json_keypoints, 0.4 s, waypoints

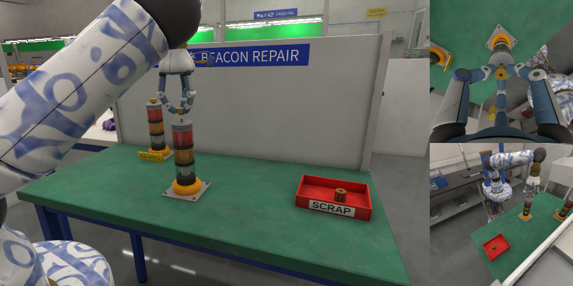R 551 70 250, 0 -1 -100, -95 -30 1, 21, tips 0 -19 146, 16 9 146, -16 9 146. Base. Camera 18 -374 389, 80 51 -33, 53 -85 -3
{"arm": {"points": [551.7, 71.4, 370.4, 570.7, 76.6, 250.3, 531.8, 64.3, 250.6], "thumb": [0.0, -19.2, 146.0], "index": [15.7, 9.0, 145.8], "middle": [-15.7, 8.8, 146.3]}, "base": [0.0, 0.0, 0.000]}

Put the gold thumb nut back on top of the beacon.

{"arm": {"points": [551.0, 70.5, 365.4, 563.0, 75.6, 245.4, 538.9, 64.4, 245.5], "thumb": [0.0, -9.3, 141.4], "index": [3.0, 2.2, 139.1], "middle": [-3.7, 1.2, 139.4]}, "base": [0.6, -0.3, 0.000]}
